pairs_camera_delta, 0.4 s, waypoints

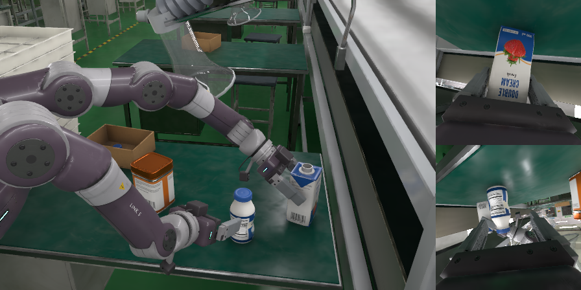R -4 160 855, 48 0 88, -85 -25 46, 90. L 216 113 970, 73 68 -6, 46 -42 78, 79. Camera 653, 0 -88 -48

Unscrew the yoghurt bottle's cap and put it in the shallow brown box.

R: position x=+42 y=-3 z=+39 rotation rx=+1.8 ry=+11.3 rz=+4.9 | L: position x=+0 y=+0 z=+0 rotation rx=+0.3 ry=-0.3 rz=-0.2 grip=+15
